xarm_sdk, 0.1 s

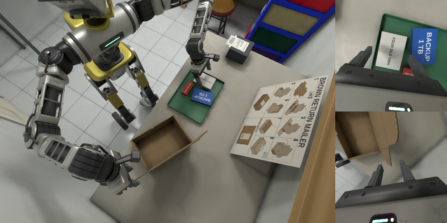R 576 -271 1110, 32 14 -94, 94 -18 30, 44. L 418 306 918, 37 20 -91, 30 -95 -8, 97. Base. Camera 646 -188 1702, -25 25 -94, 68 74 1
right.set_servo_cartesian([575.9, -270.7, 1110.0, 162.4, -11.2, 82.5])
right.set_gripper_position(341)
left.set_servo_cartesian([418.3, 305.5, 918.5, -174.8, -24.1, 15.5])
left.set_gripper_position(747)
base.move(0.0, 0.0, 0.0)

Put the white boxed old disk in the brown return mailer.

right.set_servo_cartesian([575.9, -270.8, 1110.0, 162.4, -11.3, 82.5])
left.set_servo_cartesian([421.7, 307.0, 898.2, -175.2, -23.9, 15.6])
left.set_gripper_position(717)
base.move(0.2, 0.0, 0.0)
